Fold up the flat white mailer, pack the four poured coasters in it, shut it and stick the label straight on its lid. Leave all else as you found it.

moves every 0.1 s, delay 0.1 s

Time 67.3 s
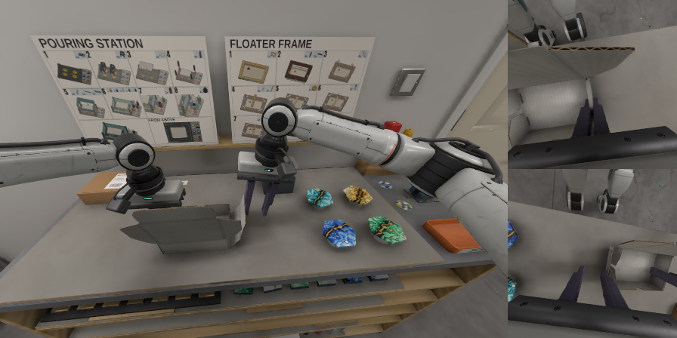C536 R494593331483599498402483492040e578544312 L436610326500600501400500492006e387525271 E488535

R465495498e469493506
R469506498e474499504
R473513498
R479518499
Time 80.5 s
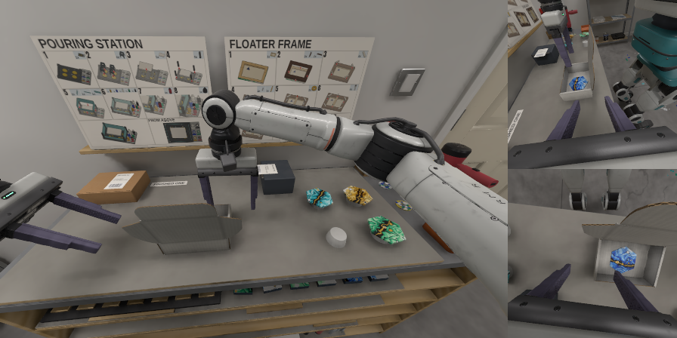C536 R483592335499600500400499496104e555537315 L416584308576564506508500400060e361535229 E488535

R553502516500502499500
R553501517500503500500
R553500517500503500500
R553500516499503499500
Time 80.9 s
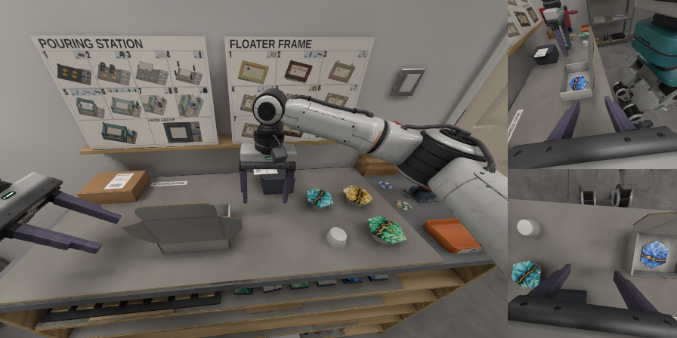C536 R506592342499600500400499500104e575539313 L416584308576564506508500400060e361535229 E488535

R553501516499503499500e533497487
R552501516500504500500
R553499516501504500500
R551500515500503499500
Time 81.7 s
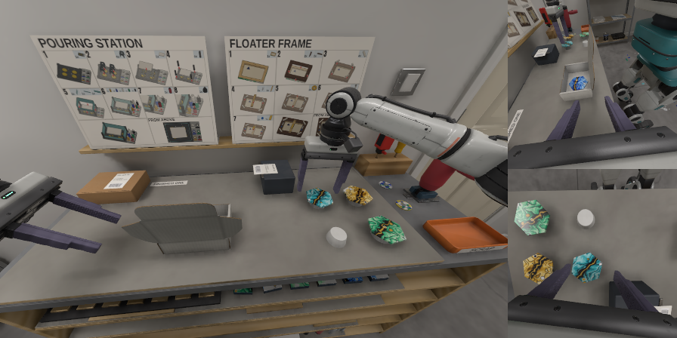C536 R547595354499600500400499508104e600541302 L416583308576564506508500400060e361535229 E488535

R505504502500501500500
R502502500
hold
hold
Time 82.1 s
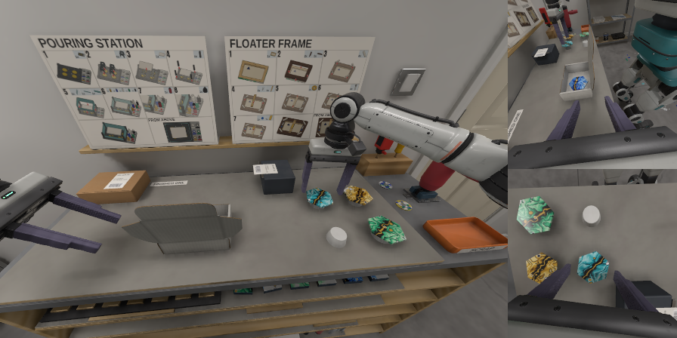C536 R550597355500600500400500509104e601542301 L416583308576564506508500400060e361535229 E488535

R499506500
R499512499500501500500
R499516499500502500500
R500514499500502500500
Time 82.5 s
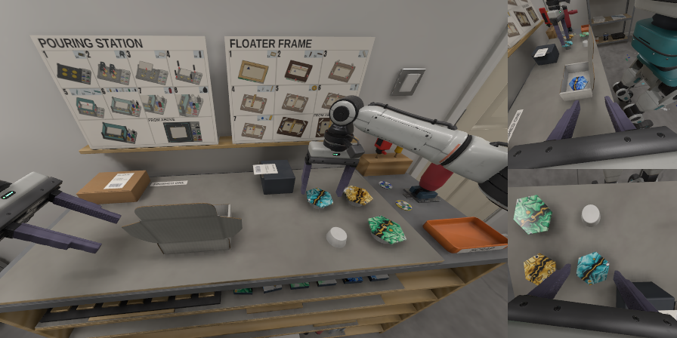C536 R550599355500600500400500510104e601543301 L416583308576564506508500400060e361535229 E488535

R500509499
hold
hold
R500499500500500500460
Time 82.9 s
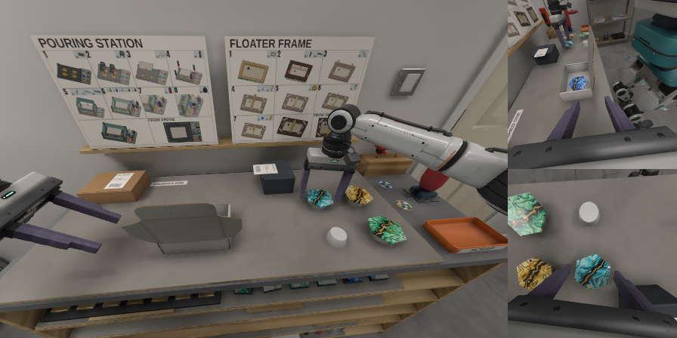C536 R550603355500600500401500512104e601544300 L416583308576564506508500400060e361535229 E488535

hold
hold
hold
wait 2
R500498500
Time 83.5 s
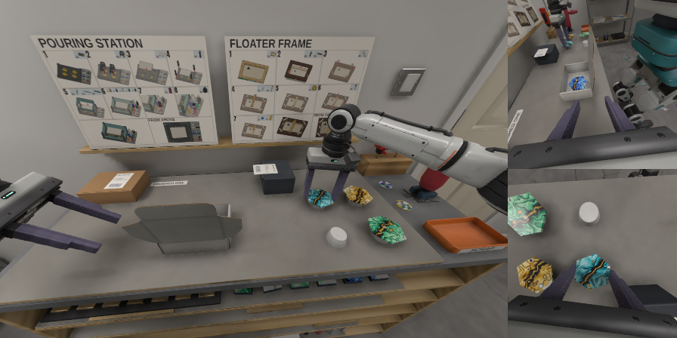C536 R550603355500600500401500512079e601544300 L416583308576564506508500400060e361535229 E488535

R499483500
R495468499e496485503 Le500500500
R479472494500499500500
R462485488500497500500
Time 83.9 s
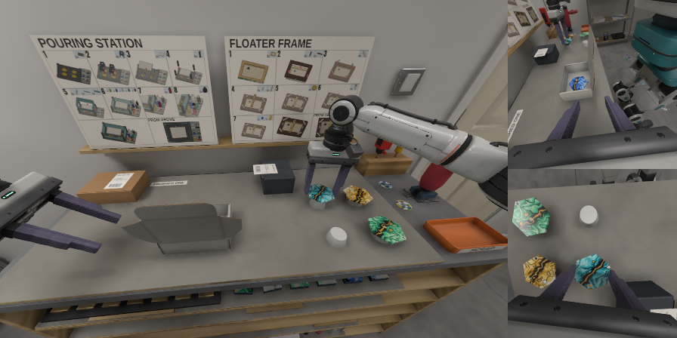C536 R549596354500600500401500512079e600541301 L416583308576564506508500400060e361535229 E488535

R453494486500496499500
R452498486500496500500
R452500485500497501500
R452501485500497501500e471496513
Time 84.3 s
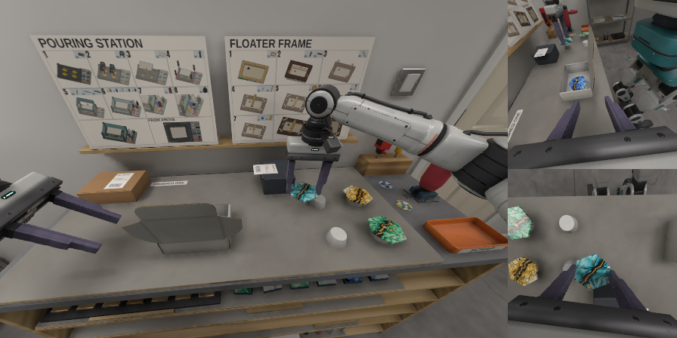C536 R531592349501600500400501507079e591540307 L416583308576564506508500400060e361535229 E488535

R451500485500496500500
R451500486500496500500
R452500486500497501500
R452500486500498501500
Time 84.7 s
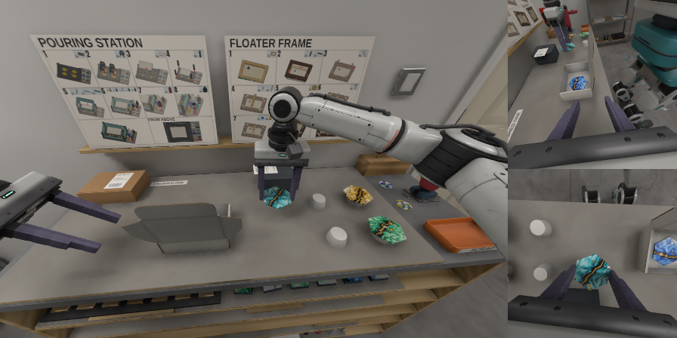C536 R509592342501600500400501501079e577538312 L416583308576564506508500400060e361535229 E488535

R452500485500497500500
R452501485500497500500
R452501486500498501500e461495501
R452500486500498501500 Le500499500
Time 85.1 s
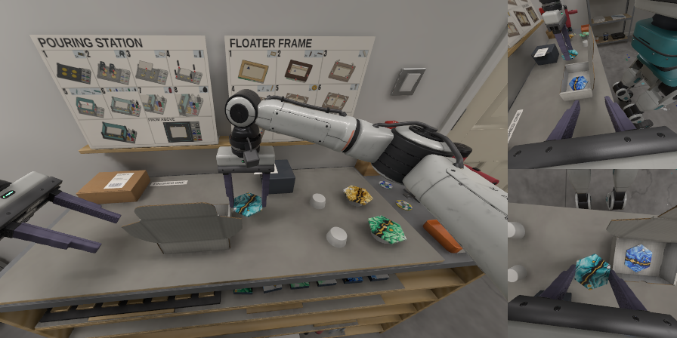C536 R488592336501600500400501497079e559538315 L416583308576564506508500400060e361535229 E488535

R452499486501497500500
R453500486501497501500
R460502488500498501500
R469500491
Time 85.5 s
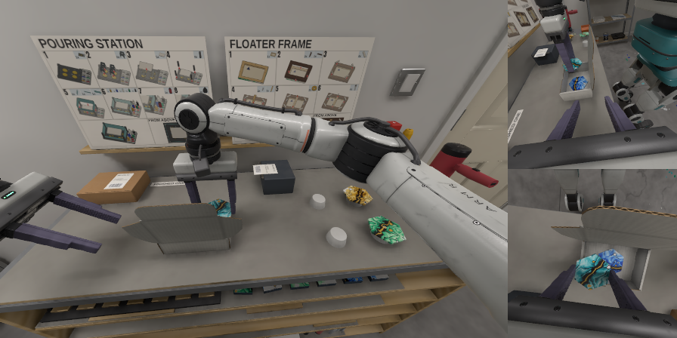C536 R467593330501600500400501494079e540536314 L416583308576564506508500400060e361535229 E488535

R479500493500499501500
R486500496
R493500498500499500500
hold
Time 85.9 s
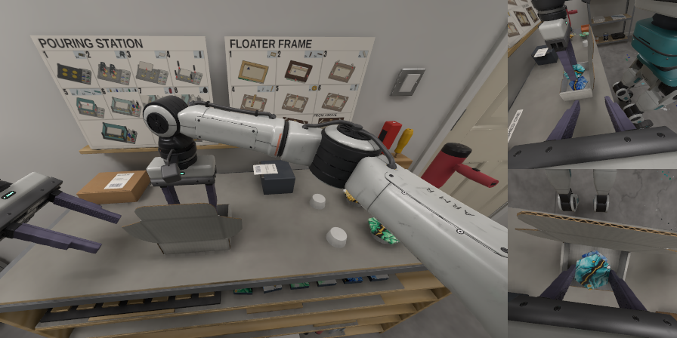C536 R457593327500600500400500492079e530536311 L416583308576564506508500400060e361535229 E488535

hold
hold
hold
R500515500
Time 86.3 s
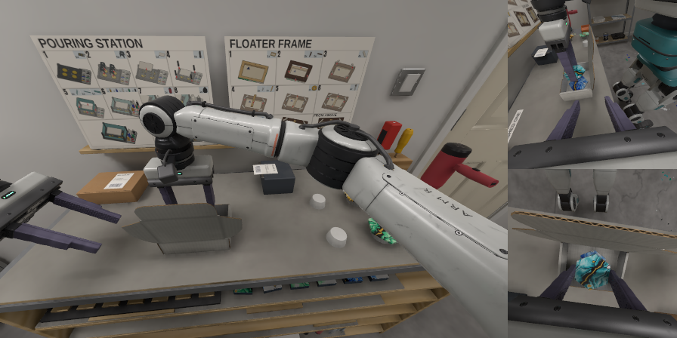C536 R456593326500600500400500492079e529536311 L416583308576564506508500400060e361535229 E488535

R501529501
R501532501
R501527501
R500520500
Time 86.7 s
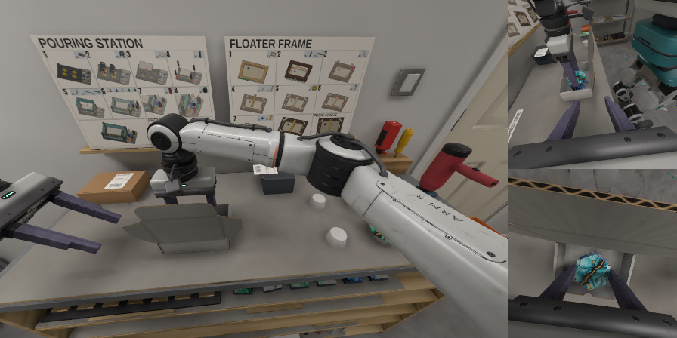C536 R457602326500600499400500492079e530541311 L416583308576564506508500400060e361535229 E488535

R500512500501500500519
R500505500
hold
hold
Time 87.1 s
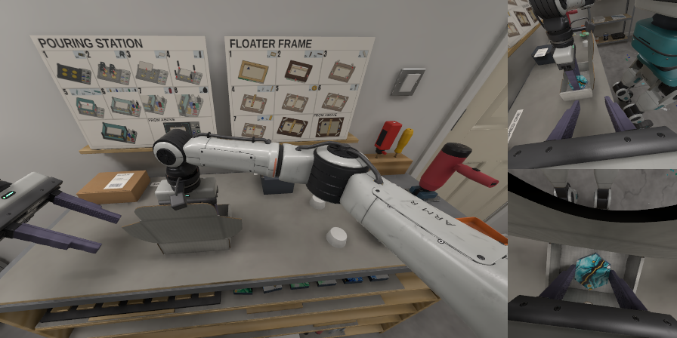C536 R457608327500600500400500492091e530545311 L416583308576564506508500400060e361535229 E488535

R500497500
R500481500
R501463500
R511459501e509477503
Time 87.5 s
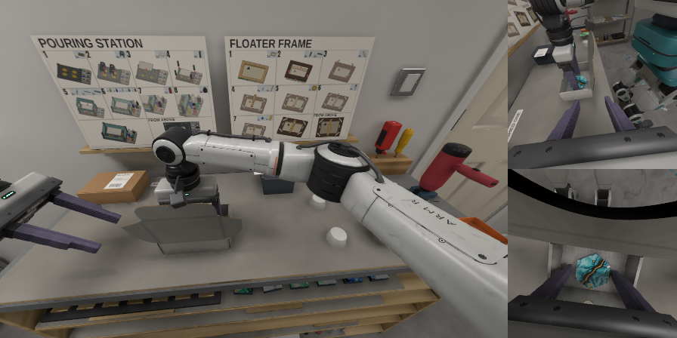C536 R457605327500600500400500492098e530543311 L416583308576564506508500400060e361535229 E488535

R524466502499501500506e522481506
R539482504499502500500e537493509
R549496505500502500500e549502509
R553501506500502500500
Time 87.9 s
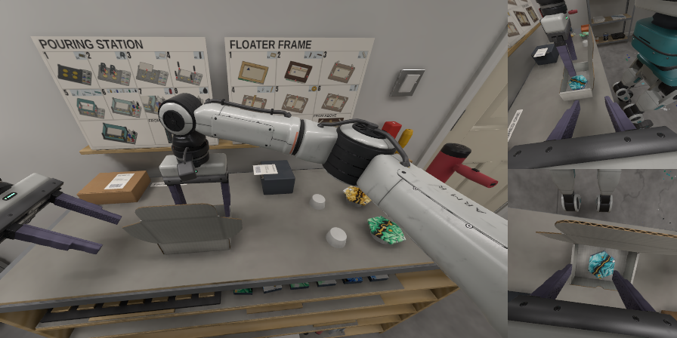C536 R467592328500600500400500493098e540536314 L416584308576564506508500400060e361535229 E488535

R554502506499503499500
R554502505499503499500
R554502505
R554502504500502500500e551503491
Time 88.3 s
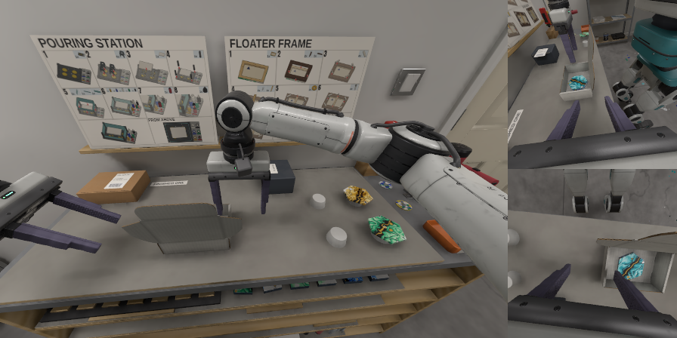C536 R490592330500600501400500497104e563538315 L416583308576564506508500400060e361535229 E488535

R553501502500504500500e548501488
R553501499499505499500e548502484
R553501497499505499500e545502481
R554500496499505499500e546503477
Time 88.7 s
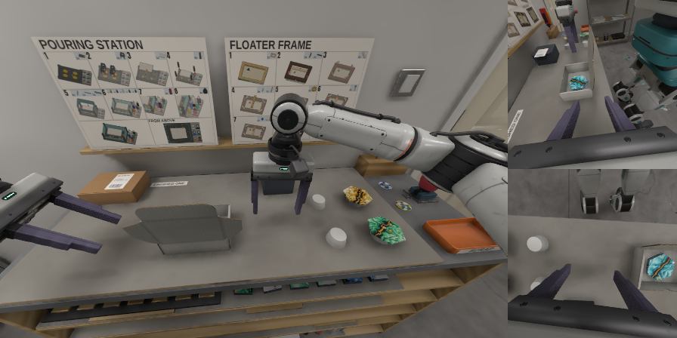C536 R514593331499600501400499502104e585540310 L416584308576564506508500400060e361535229 E488535

R554499495500505499500e543501474
R553500495500506499500e541499471
R553501495499506500500
R553500496499506500500
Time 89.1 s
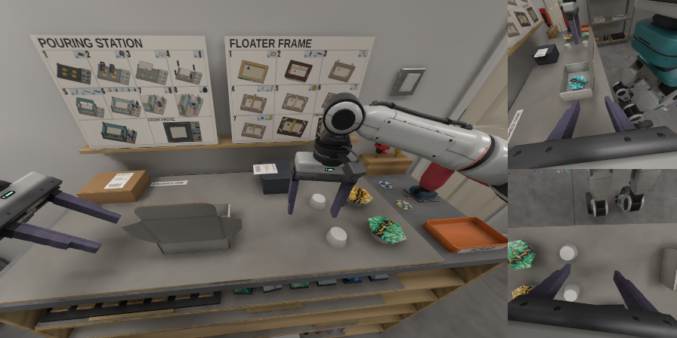C536 R537592329500600501401500510104e604540298 L416583308576564506508500400060e361535229 E488535

R554500496500505499500
R553500495500505499500
R553500495499506499500
R554500495499506499500
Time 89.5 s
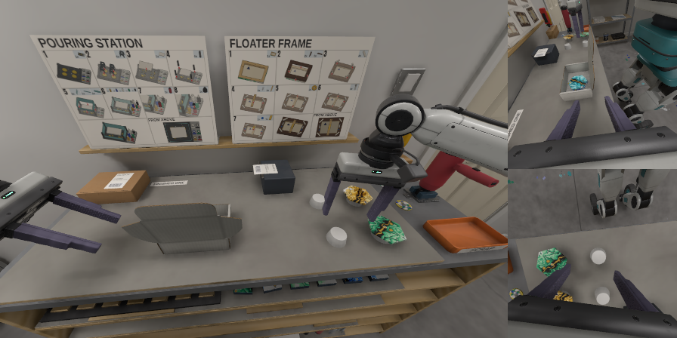C536 R561592327499600501402499518104e619541282 L416583308576564506508500400060e361535229 E488535

R552501495500505499500
R540506496500504500500
R527511498500503500500
R517511499500502499500
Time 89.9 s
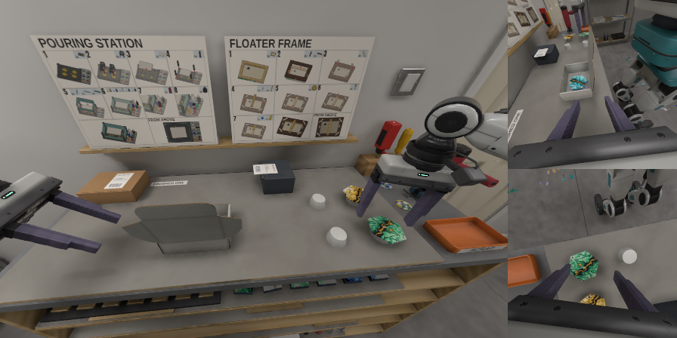C536 R582593325499600500403499526104e627541267 L416583308576564506508500400060e361535229 E488535

R511508499
R506504500
hold
hold
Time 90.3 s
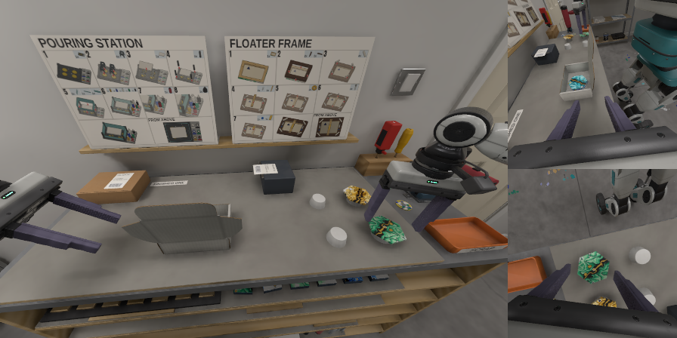C536 R587597324500600500404500528104e629541263 L416583308576564506508500400060e361535229 E488535

hold
hold
R498506500
R498513499
R498516499
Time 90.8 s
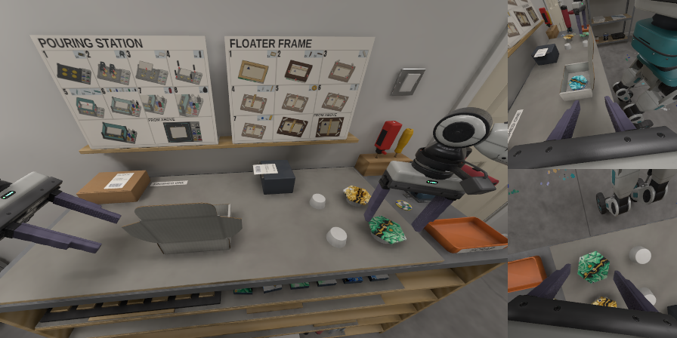C536 R587598324500600500404500528104e629541263 L416583308576564506508500400060e361535229 E488535

R498514499
R498508499
hold
hold
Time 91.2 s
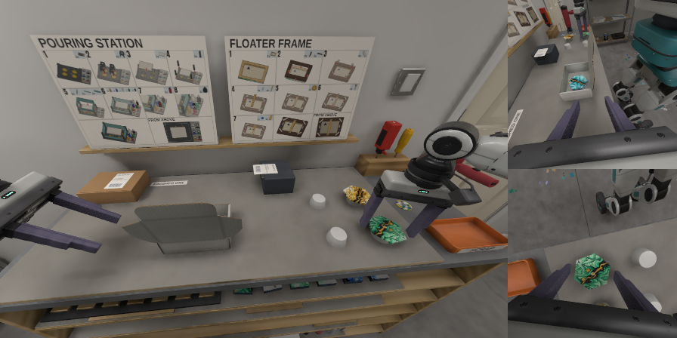C536 R586603324500600500404500528104e629541262 L416583308576564506508500400060e361535229 E488535

R500500500500500500460
hold
hold
hold
hold
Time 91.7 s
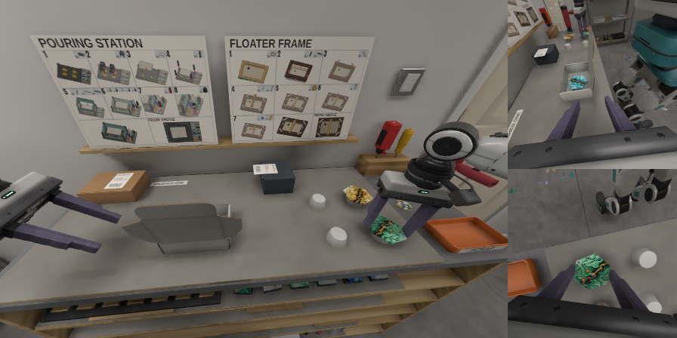C536 R586603324500600500404500528079e629541262 L416583308576564506508500400060e361535229 E488535

hold
R500497500
R498481501
R492466501
R474472502500497500500
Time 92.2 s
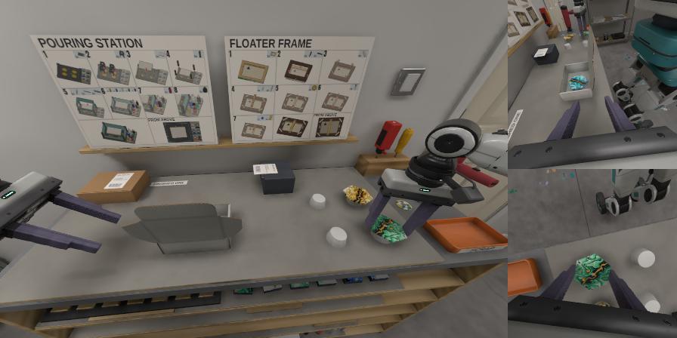C536 R586600324500600500404500528079e629541263 L416583308576564506508500400060e361535229 E488535

R457487504500495500500e486498532
R448496505500494500500e482498538 Le500498500
R446499505500494500500e478499540
R446500505500495501500e475501540
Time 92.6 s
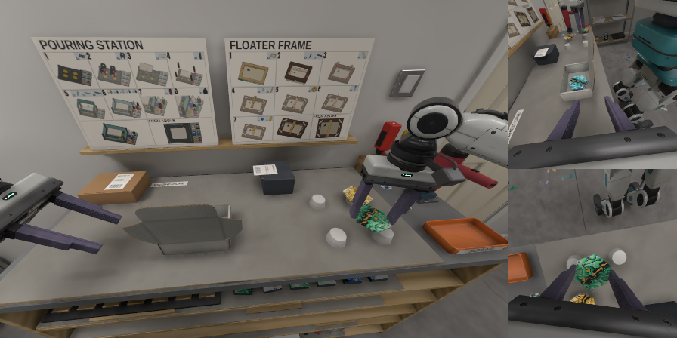C536 R570593326501600500402500522079e623541275 L416584308576564506508500400060e361535229 E488535

R446500505500495501500e471501539
R446500505500494501500e467500538
R446500506500494500500e464498536
R446500506500494501500e461498533 Le500499500
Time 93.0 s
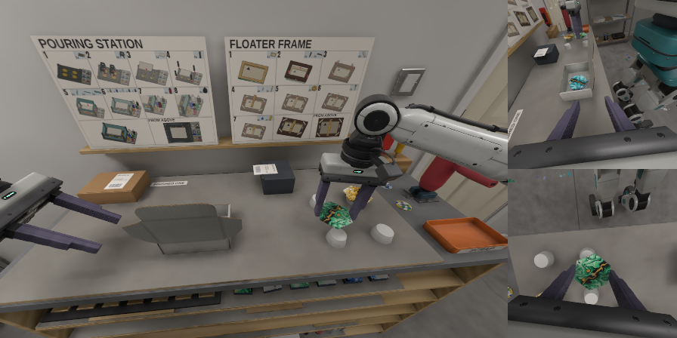C536 R546592328501600500401501513079e610541293 L416584308576564506508500400060e361535229 E488535

R446501505500495501500e459499529
R446500505501495501500e458498526
R446499505501494500500
R446500503500494500500
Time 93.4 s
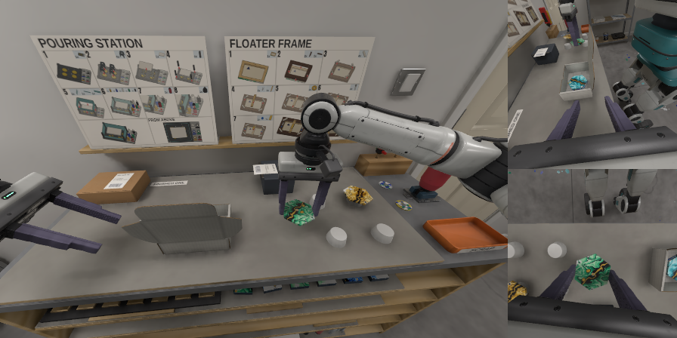C536 R522592330500600500400500505079e592540306 L416583308576564506508500400060e361535229 E488535

R446501501500496501500
R446500499501497501500
R446500496501497501500
R446500495e452494505
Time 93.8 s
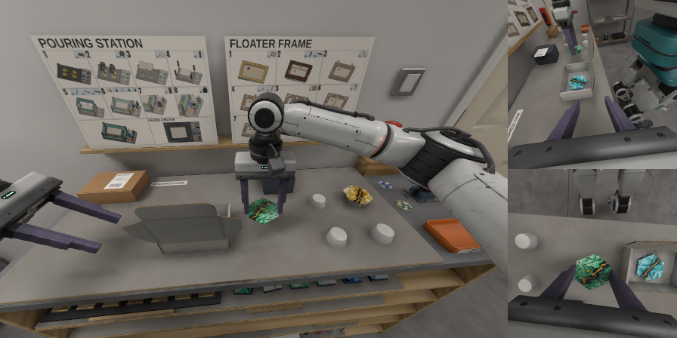C536 R499592331501600500400501498079e570539314 L416583308576564506508500400060e361535229 E488535

R446501495500498501500
R446500495500497501500
R448501495
R455500496501498501500
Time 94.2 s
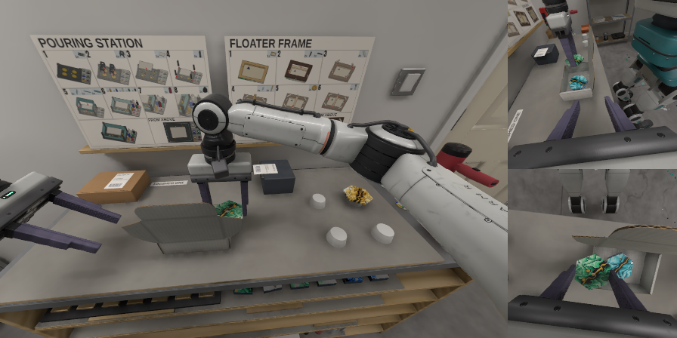C536 R475592328501600499400500494079e547537315 L416583308576564506508500400060e361535229 E488535

R465500496
R476500498501499501500
R484500499
R492500500
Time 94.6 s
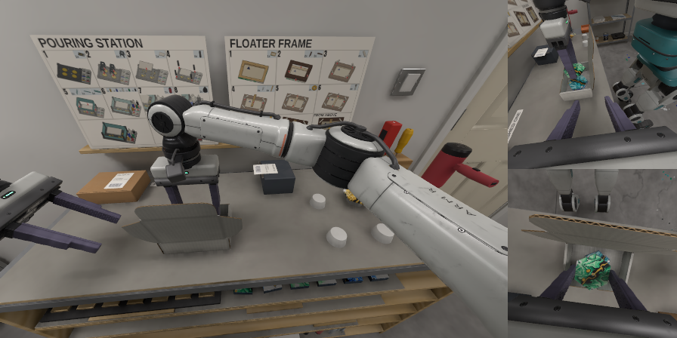C536 R459593327500600500400500492079e531537312 L416583308576564506508500400060e361535229 E488535

hold
hold
hold
R500514500
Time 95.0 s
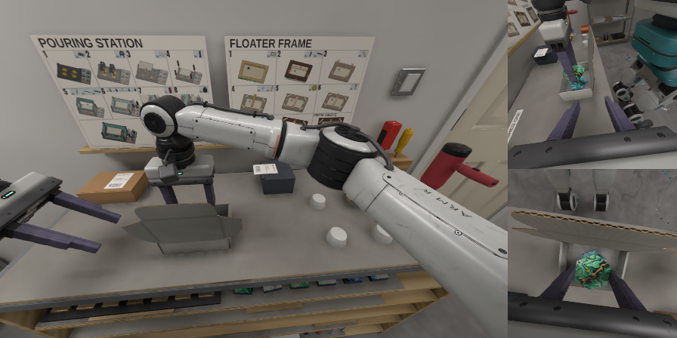C536 R457593327500600500400500492079e529537311 L416583308576564506508500400060e361535229 E488535

R500527500
R500530500e501513501
R499524500e500508501
R499517499500499500500 Le500499499
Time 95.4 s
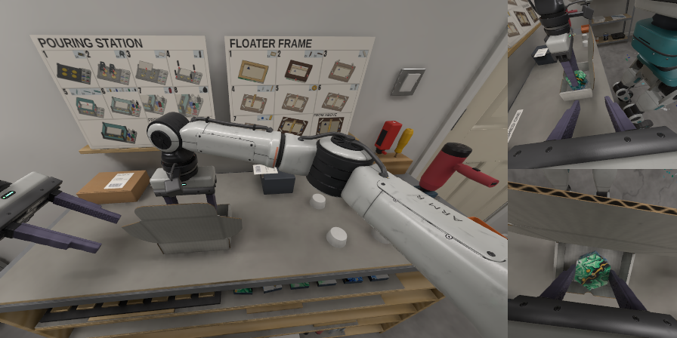C536 R457602327500600500400500492079e530541311 L416583308576564506508500400060e361535229 E488535

R500510500500499500519
R500504500500500500500
hold
hold
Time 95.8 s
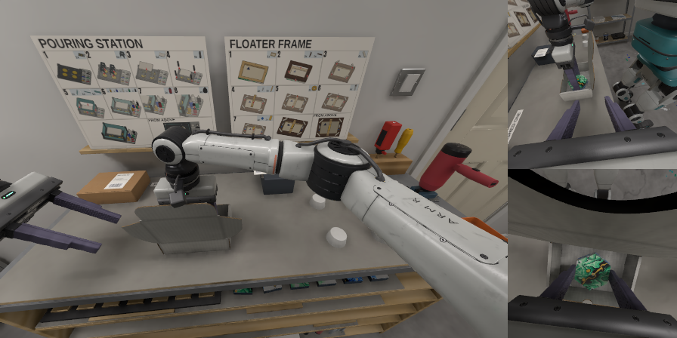C536 R456607327500600500400500491079e530543311 L416583308576564506508500400060e361534229 E488535

hold
L500500500
R500497500
R500481500
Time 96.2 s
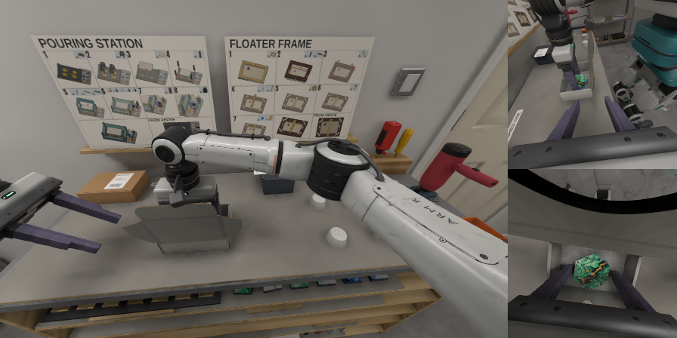C536 R456607327500600500400500492098e530543311 L416583308576564506508500400060e361534229 E488535

R502464500500500500506
R514462503
R528472507500501500500
R541486511500502500500
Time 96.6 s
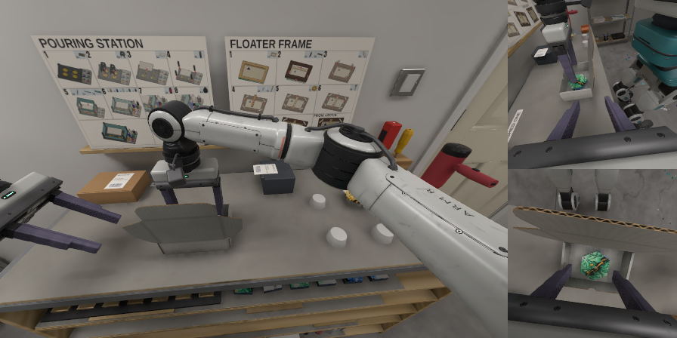C536 R461594328500600501400500492098e532537312 L416584308576564506508500400060e361534229 E488535

R549496512499502500500
R552501513499502500500
R552502513
R552502512500501499500e546501499
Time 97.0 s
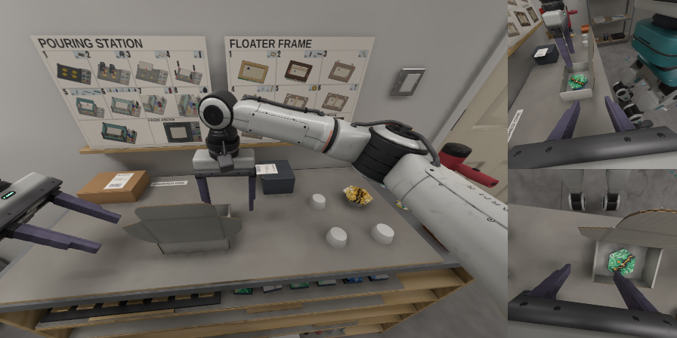C536 R482591333499600500400499495104e551538315 L416583308576564506508500400060e361534229 E488535

R552502512500502499500e545501496
R552501513499502499500e544502493
R552501513499502499500e543502490
R552501513e541502488
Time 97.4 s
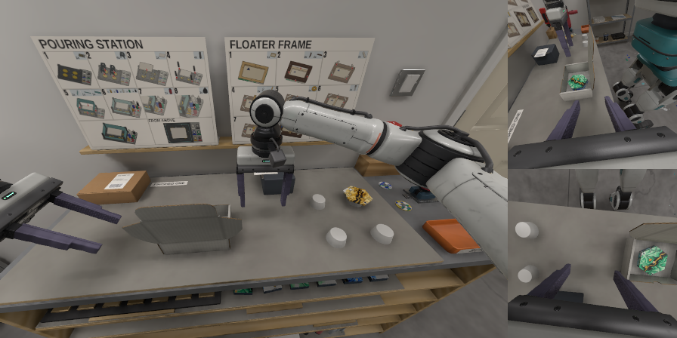C536 R505592338500600500400500497104e572539314 L416584308576564506508500400060e361534229 E488535

R552500513500502499500e539503486
R552500513e536502485
R551501513500501500500e534501483
R551500513500501500500e532499482
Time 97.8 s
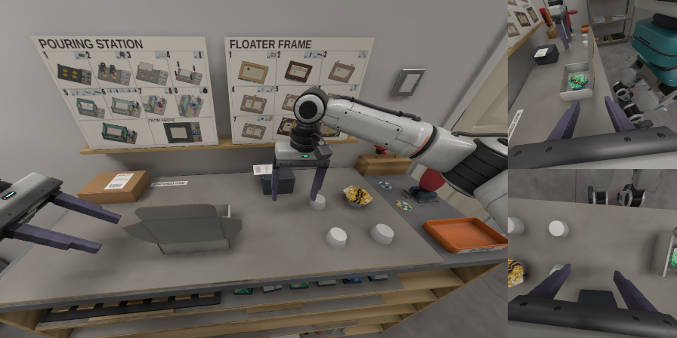C536 R527593344500600500400500499104e589540308 L416584308576564506508500400060e361535229 E488535

R552500513500502499500
R552499513
R552500513500501500500
R552500513500502500500
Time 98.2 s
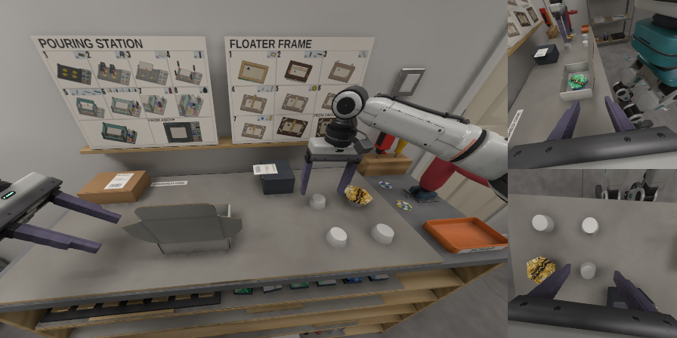C536 R550592350500600500400500501104e602540300 L416583308576564506508500400060e361534229 E488535

R552500513
R552500513500501499500
R550501512500502499500
R539506509
